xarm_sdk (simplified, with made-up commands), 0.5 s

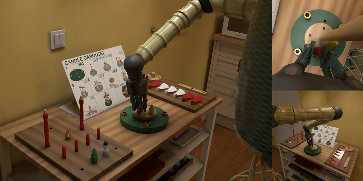R 621 -287 96, -7 -26 -96, -97 26 0, 25. Base. Camera 143 893 752, 36 -84 -41, -91 -41 6
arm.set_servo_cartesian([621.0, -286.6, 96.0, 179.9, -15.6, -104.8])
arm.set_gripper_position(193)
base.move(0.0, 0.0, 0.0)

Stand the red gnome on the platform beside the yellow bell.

arm.set_servo_cartesian([620.7, -287.6, 90.6, 180.0, -15.6, -104.8])
arm.set_gripper_position(3)
base.move(0.1, 0.0, 0.0)
